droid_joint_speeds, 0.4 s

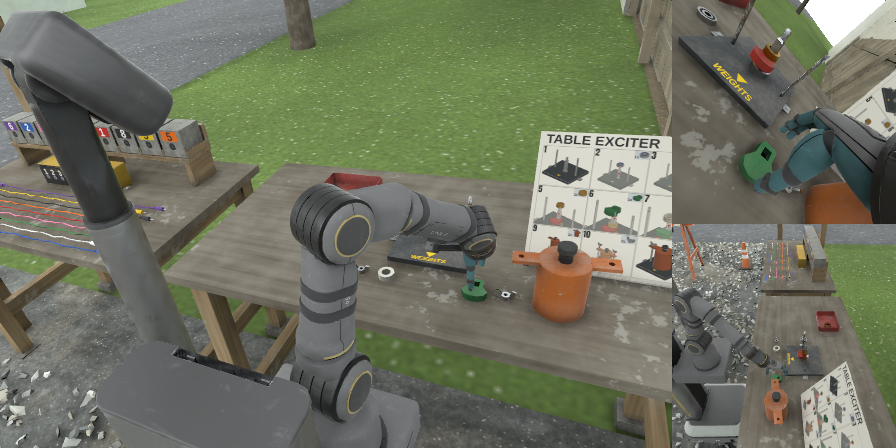R joints 11 3 -17 121 40 28 -59, 452 -143 875, 0 0 -100, 100 -1 0, 69, tips 13 -1 105, 20 80 106, 5 80 105. Torso joints 428. Base. Camera -334 -270 1532, 73 41 -54, 41 -90 -13

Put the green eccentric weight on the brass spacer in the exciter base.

[0.10, 0.17, 0.07, 0.08, 0.48, -0.10, -0.56, 0.15, 0.000, 0.000, 0.000, 0.000, 0.000, 0.000, 0.000, 0.000, 0.000, 0.000, 0.000, 0.000, 0.000]
